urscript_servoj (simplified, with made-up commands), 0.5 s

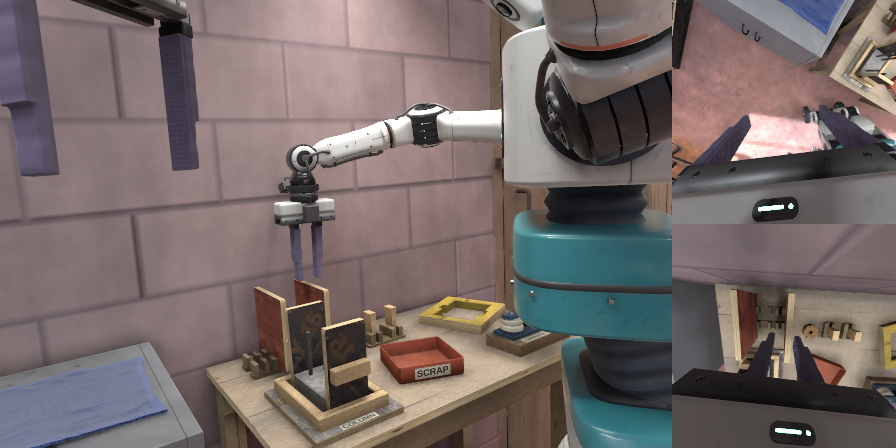R joints 100 31 -111 71 -78 77 -102, 576 -226 199, 2 -1 -100, -66 -75 0, 34. L joints -19 127 33 89 125 -98 18, 416 405 450, 0 0 -100, 0 -100 0, 128. Torso joints 389. Base. Camera 127 675 431, 38 -92 -12, -92 -37 -6
right: servoj([1.7388, 0.5364, -1.9350, 1.2317, -1.3626, 1.3524, -1.7721])
right: rq_move(186)
left: servoj([-0.3329, 2.2166, 0.5699, 1.5536, 2.1799, -1.7117, 0.3195])
left: rq_move(0)
set_torso([0.389])
set_base([0.000, 0.000, 0.0000])

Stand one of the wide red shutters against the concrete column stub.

right: servoj([1.7309, 0.5518, -1.9294, 1.1832, -1.3389, 1.3677, -1.9266])
set_base([0.000, 0.000, 0.0002])
